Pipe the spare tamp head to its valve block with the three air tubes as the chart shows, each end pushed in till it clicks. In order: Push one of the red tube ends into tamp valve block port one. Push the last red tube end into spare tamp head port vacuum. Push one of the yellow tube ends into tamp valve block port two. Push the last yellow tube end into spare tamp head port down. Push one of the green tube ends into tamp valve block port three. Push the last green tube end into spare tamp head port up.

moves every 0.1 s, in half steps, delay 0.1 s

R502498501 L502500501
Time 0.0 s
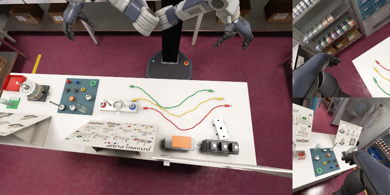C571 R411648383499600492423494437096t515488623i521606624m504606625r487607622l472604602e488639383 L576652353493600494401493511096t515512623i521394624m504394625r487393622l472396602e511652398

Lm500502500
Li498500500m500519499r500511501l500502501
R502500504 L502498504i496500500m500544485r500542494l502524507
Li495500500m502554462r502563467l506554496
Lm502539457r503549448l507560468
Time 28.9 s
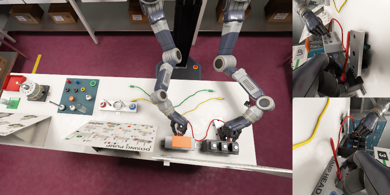C571 R522724271492561421600500490008t516532623i516565624m507545563r490543556l478542551e519710382 L587724262492562422599500490014t515473624i514430625m507458571r490460564l478461558e592710366

R483452545500508500500t499497501m499500506 L500452556500484500500t502480494i503520494m500499498r500500497l501500498
R464462553501514498500t499498501i499501501m499499507r500499508l501499507 L499462573500470500500t500503501i500501501m500499502r500500501l501500501
R454474553501516498500i500501500m500498505r500499505 L495474575500464500500m500500502
R452484549501518498500t500499500m500499503l500499502 L493484571500464500500t499512503l500500502
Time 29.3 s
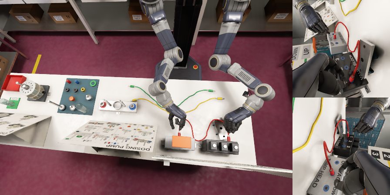C571 R518715279488561422599500485011t515528624i515566626m506544571r490541563l479539557e522713386 L587715273502561421600500502000t516460621i516443623m506456572r490460564l479460558e586716373

R451490546503518500500l500500501e504516521 L495488565500464500500m500500501
R453492544502518501500e504514518 L496490560501462498500
R454492545502518501500e500514520 L494492556501462498500
R451494546503518500500e496516518 L493492551500464500500
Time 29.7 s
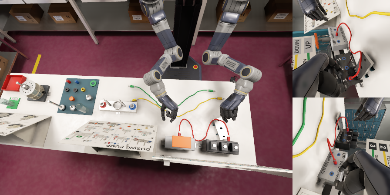C571 R507713289478562424596500472012t515528624i515566625m506543574r490540566l479539560e522717391 L587713288524562425595500530012t515472624i515434626m507457574r490460566l479461560e581725387

R453494544501516498500e496514518 L492494542500464500500
R454496543500516500500 L492498537500464500500
R453500544502518501500 L492498532500464500500
R454502545503518500500 L492500529500462500500
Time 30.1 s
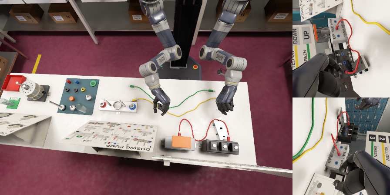C571 R496712299469562428591500460012t515528624i515566625m506543574r490540566l479539560e521720395 L586712298543562434584500555012t515472624i515434626m506456574r490460566l479461560e578730398

R454504545501518498500 L494502531500462500500
R453510544500518500500t500499500i500501500 L494506533500464500500e485504526
R453518544500518500500 L494512536500464500500
R453524544501518498500e492520532 L493516538500462500500
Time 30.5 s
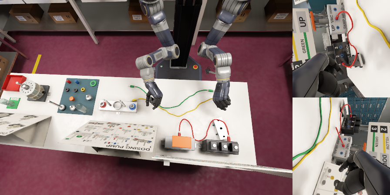C571 R485713309459563434585500447012t515527624i515566625m506543574r490540566l479539560e519725401 L585712305560562449565500576012t515472624i515434626m506456574r490460566l479461560e576731404

R454530545503516500500e490520538 L495520542500462500500
R454536545502518501500e483524548 L497526543500462500500
R454542543500518500500 L498528544500462500500
R457548542501516498500 L498526544501464498500
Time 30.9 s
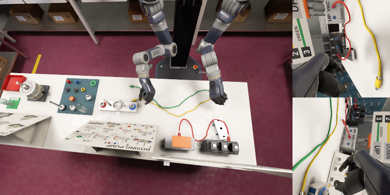C571 R474720318451564441577500436013t515527624i515567625m506543574r490540566l479539560e516730410 L584717314572562468541500591012t515472624i515434626m506456574r490460566l479461560e576732410

R460554537501514498500 L498524539501470498500
R469556529500512500500 L498518529500476500500
R484550518 L499510517500486500500
R494538511 L501502506
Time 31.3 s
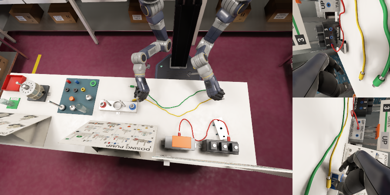C571 R465732326446565446570500428013t515527624i515567625m506543574r490540566l479539560e507736426 L584722323577561485519500598012t515472624i515434626m506456574r490460566l479461560e576733413

R495522519
R491506534
R488502544
R487502546i500499500e423490572
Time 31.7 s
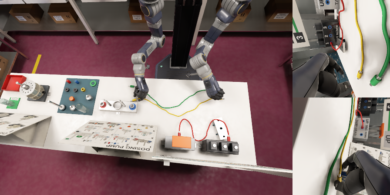C571 R463737330445564446570500428014t514527624i515568626m506543574r490540566l479539560e497737437 L584723323578561487517500599012t515472624i515434626m506456574r490460566l479461560e576733413

R487502546e427484570
R489498540i500498500e448484553
R493476525502502501500e491498508
R501452508502504501500e535512459
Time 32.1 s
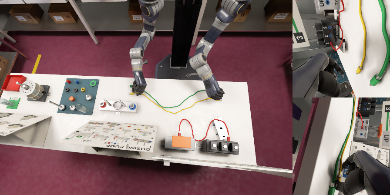C571 R460737339445564447569500428014t514527624i515568626m506543574r490540566l479539560e482734451 L583723323578561487517500599012t515472624i515434626m506456574r490460566l479461560e576733413

R504454498500516500500
R502468494500528500500
R501478496499534502500
R501484496499536502500
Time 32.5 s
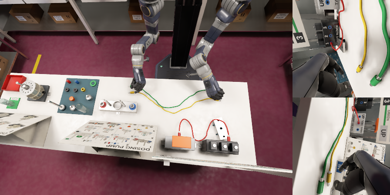C571 R460728340439564454561500420013t515527624i515567626m506543574r490540566l479539560e491737443 L584723323578561487517500599012t515472624i515434626m506456574r490460566l479461560e576733413

R499488494499536502500
R499490494500536503500i500499500
R499490494500536503500t500501500
R499490494500534503500i500498500
